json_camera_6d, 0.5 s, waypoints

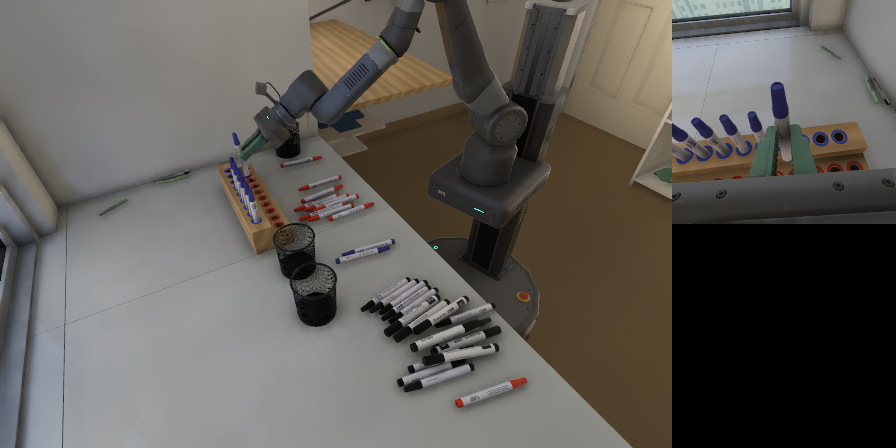R -231 -179 1018, -74 65 16, -39 -61 69, 12. Base. Camera 1503, -4 -76 -65
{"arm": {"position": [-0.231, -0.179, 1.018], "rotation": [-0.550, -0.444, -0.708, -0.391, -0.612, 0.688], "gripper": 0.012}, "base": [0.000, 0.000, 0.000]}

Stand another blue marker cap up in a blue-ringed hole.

{"arm": {"position": [-0.266, -0.177, 1.039], "rotation": [-0.486, -0.494, -0.721, -0.450, -0.565, 0.691], "gripper": 0.000}, "base": [0.000, 0.000, 0.000]}
